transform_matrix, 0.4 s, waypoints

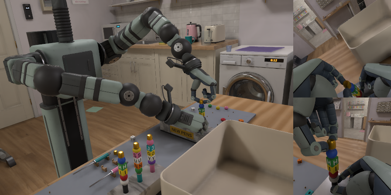R 663 92 67, -6 74 -67, 100 8 0, 2, tips 12 28 104, 13 48 105, 6 37 57, -8 35 50. L 662 105 142, 4 -25 -97, -98 -19 1, 5, tips 14 -23 90, 16 -45 92, 5 -36 63, -8 -34 56. Base. Camera 1002 -510 410, -66 68 -32, 74 67 -8
right matrix: -0.053 0.997 -0.057 0.663 0.666 0.078 0.742 0.092 0.744 0.002 -0.668 0.067; gripper: 0.002; thumb: 0.012 0.028 0.104; index: 0.013 0.048 0.105; middle: 0.006 0.037 0.057; ring: -0.008 0.035 0.050
left matrix: 0.181 -0.983 0.041 0.662 -0.950 -0.186 -0.249 0.105 0.252 0.007 -0.968 0.142; gripper: 0.005; thumb: 0.014 -0.023 0.090; index: 0.016 -0.045 0.092; middle: 0.005 -0.036 0.063; ring: -0.008 -0.034 0.056
base: 0.000 0.000 0.000

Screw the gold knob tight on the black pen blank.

right matrix: -0.054 0.997 -0.057 0.664 0.664 0.078 0.744 0.093 0.746 0.002 -0.666 0.067; gripper: 0.000; thumb: 0.013 0.038 0.101; index: 0.015 0.041 0.103; middle: 0.006 0.037 0.055; ring: -0.008 0.036 0.048
left matrix: -0.535 -0.830 -0.157 0.662 -0.802 0.557 -0.217 0.102 0.267 0.010 -0.964 0.142; gripper: 0.000; thumb: 0.016 -0.035 0.087; index: 0.018 -0.034 0.086; middle: 0.005 -0.036 0.058; ring: -0.008 -0.034 0.053
